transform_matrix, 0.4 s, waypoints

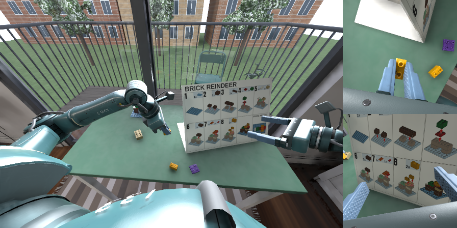R 464 -204 176, 51 75 -42, 82 -57 0, 110. L 405 128 113, 20 -36 -91, -87 -50 1, 14. Base. Camera 110 23 483, 72 21 -67, 28 -96 0
right matrix: 0.240 0.824 0.513 0.464 0.348 -0.566 0.747 -0.204 0.906 -0.001 -0.423 0.176; gripper: 0.110
left matrix: 0.458 -0.867 0.196 0.405 -0.788 -0.499 -0.361 0.128 0.411 0.011 -0.911 0.113; gripper: 0.014
base: 0.000 0.000 0.000

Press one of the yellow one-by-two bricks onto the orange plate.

right matrix: 0.241 0.824 0.513 0.464 0.349 -0.567 0.746 -0.205 0.906 -0.001 -0.424 0.175
left matrix: 0.301 -0.945 0.132 0.511 -0.861 -0.328 -0.387 0.232 0.409 0.003 -0.912 0.126; gripper: 0.000
